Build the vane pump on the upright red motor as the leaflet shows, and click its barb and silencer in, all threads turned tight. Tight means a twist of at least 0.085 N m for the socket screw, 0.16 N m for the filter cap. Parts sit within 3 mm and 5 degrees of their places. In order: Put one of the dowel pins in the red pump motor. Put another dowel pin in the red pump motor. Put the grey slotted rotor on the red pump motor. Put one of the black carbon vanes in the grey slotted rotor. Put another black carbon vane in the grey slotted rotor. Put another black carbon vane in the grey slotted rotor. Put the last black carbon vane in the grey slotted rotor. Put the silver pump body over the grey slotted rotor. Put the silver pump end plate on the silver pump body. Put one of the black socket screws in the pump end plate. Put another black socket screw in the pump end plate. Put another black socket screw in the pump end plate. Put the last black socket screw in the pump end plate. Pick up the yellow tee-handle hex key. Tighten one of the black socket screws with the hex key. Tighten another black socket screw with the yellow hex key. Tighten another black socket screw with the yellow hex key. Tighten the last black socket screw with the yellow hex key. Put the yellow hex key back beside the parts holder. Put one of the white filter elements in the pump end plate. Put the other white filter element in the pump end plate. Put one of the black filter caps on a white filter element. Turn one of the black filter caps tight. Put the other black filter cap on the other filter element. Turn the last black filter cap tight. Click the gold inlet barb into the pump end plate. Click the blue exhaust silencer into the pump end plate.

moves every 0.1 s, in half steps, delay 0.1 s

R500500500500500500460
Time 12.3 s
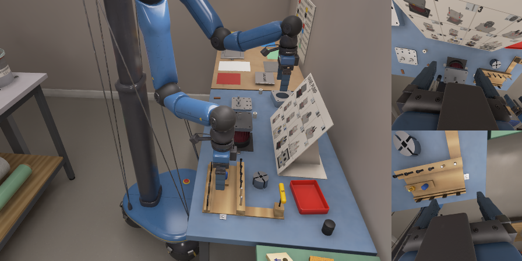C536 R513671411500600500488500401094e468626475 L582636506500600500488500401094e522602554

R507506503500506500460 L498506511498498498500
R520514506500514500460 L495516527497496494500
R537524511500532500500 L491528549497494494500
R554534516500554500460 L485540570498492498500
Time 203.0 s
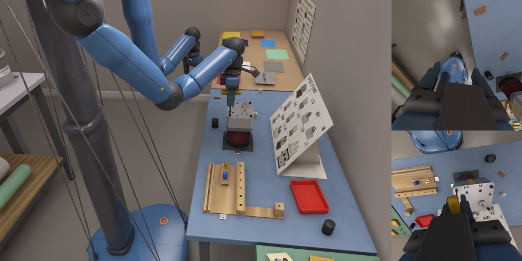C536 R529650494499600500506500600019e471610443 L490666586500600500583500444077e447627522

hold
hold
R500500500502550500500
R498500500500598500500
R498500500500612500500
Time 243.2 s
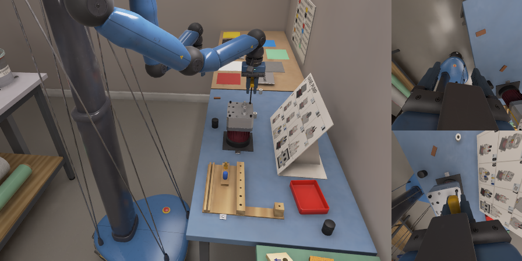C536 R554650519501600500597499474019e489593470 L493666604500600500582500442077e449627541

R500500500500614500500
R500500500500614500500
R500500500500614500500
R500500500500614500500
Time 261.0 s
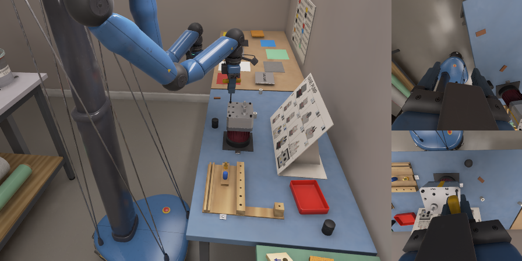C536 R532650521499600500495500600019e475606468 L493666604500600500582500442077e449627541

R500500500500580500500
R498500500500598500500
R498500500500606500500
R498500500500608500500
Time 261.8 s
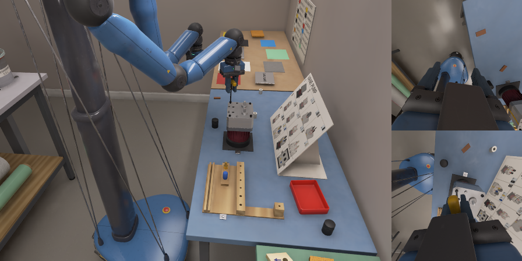C536 R532650521500600501598499518019e474606467 L493666604500600500582500442077e449627541

R500500500500608500500
R500500500500608500500
R498500500500608500500
R498500500500608500500
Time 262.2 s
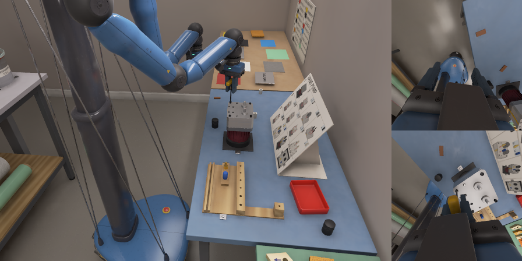C536 R532650521501600500579499439019e474606467 L493666604500600500582500442077e449627541

R498500500500608500500
R500500500500608500500
R500500500500608500500
R500500500502608500500
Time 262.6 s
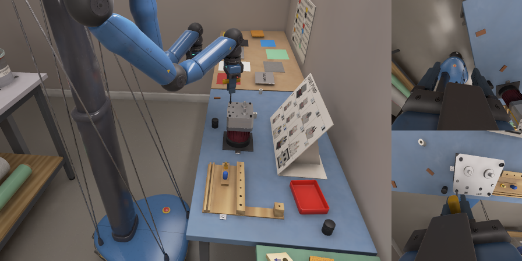C536 R532650521501600499508499400019e474606468 L493666604500600500582500442077e449627541

R500500500502608500500
R500500500500608500500
R498500500500608500500
R498500500500608500500
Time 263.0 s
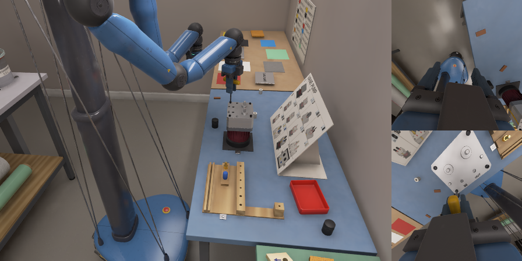C536 R532650521501600499432499427019e474606468 L493666604500600500582500442077e449627541

R498500500500608500500
R498500500502608500500
R498500500502608500500
R500500500500608502500
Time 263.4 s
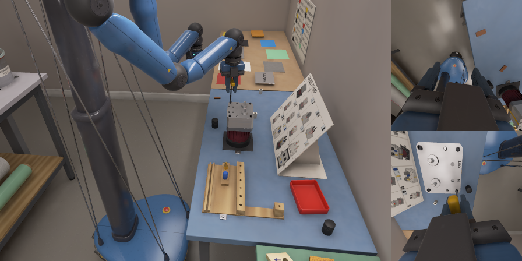C536 R532650521500600499400500501019e474606468 L493666604500600500582500442077e449627541

R500500500500600502500
R498494500500558500500
R498490500500506500500
R498490500500450500500
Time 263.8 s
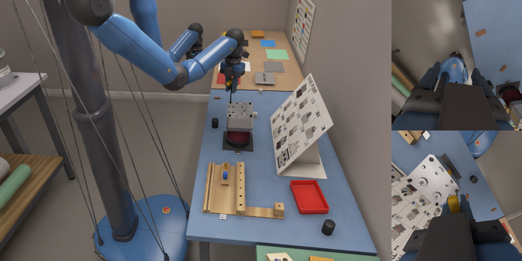C536 R532649521499600499416500554019e475606468 L494666604500600500582500442077e449627541

R500494500500406500500
R500498500500388500500
R500500500500388500500
R500500500500388500500
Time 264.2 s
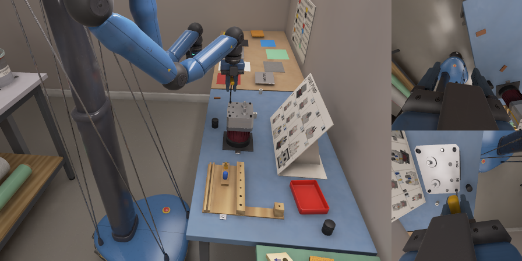C536 R532648521500600499401499487019e475605468 L493666604500600500582500442077e449627541

R500500500500386500500
R500500500500386500500
R500498500500388500500
R500498500500386500500
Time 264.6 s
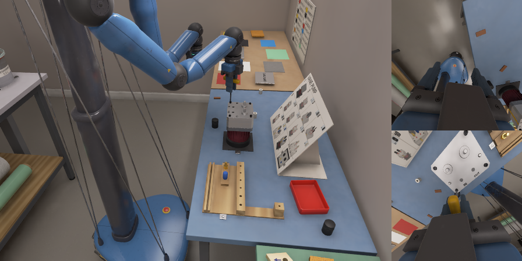C536 R532648521501600499446499416019e474606468 L493666604500600500582500442077e449627541

R500500498500386500500
R500500498500388500500
R500498500500386500500
R500498500500386500500
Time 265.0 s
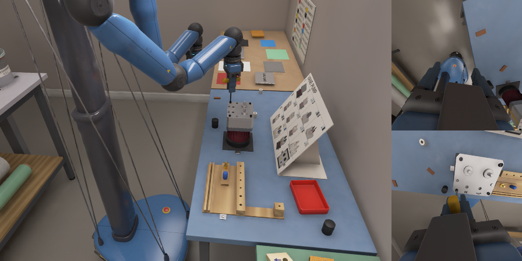C536 R532648521501600500530499405019e474606468 L493666604500600500582500442077e449627541

R500500500500386500500
R498500500500386500500
R498500500500388500500
R500500500500388500500
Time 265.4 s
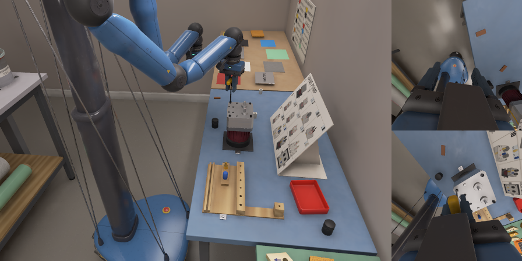C536 R532648521501600501592499462019e474606467 L493666604500600500582500442077e449627541

R500500500500386500500
R500498500500386500500
R500498498500386500500
R500498498500386500500
